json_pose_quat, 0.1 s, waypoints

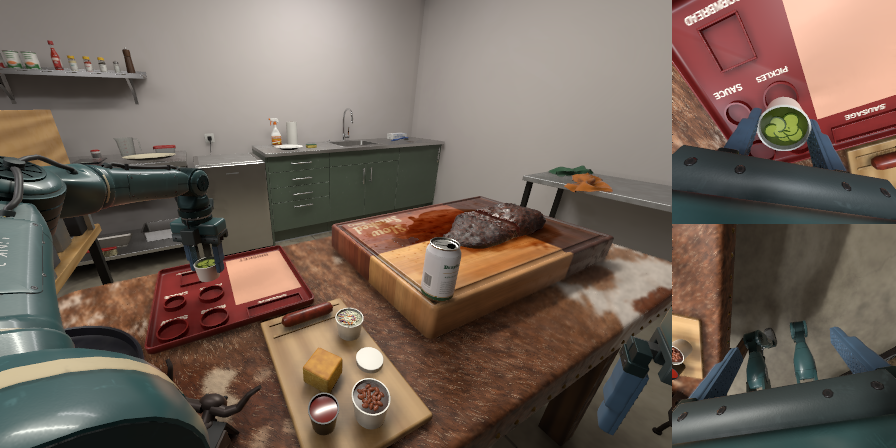R 390 -107 189, 0 0 -100, 0 -100 0, 110. L 372 657 97, 0 -1 -100, 50 -87 0, 56. Base. Camera 103 57 454, 73 56 -39, 61 -80 0
{"right": {"position": [0.390, -0.107, 0.189], "rotation": [0.000, -1.000, 0.000, 0.000], "gripper": 0.110}, "left": {"position": [0.372, 0.657, 0.097], "rotation": [0.003, 0.966, 0.258, -0.003], "gripper": 0.056}, "base": [0.000, 0.000, 0.000]}

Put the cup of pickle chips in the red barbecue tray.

{"right": {"position": [0.389, -0.107, 0.189]}, "left": {"position": [0.373, 0.662, 0.083], "rotation": [-0.001, 0.966, 0.258, 0.000], "gripper": 0.049}, "base": [0.000, 0.000, -0.001]}
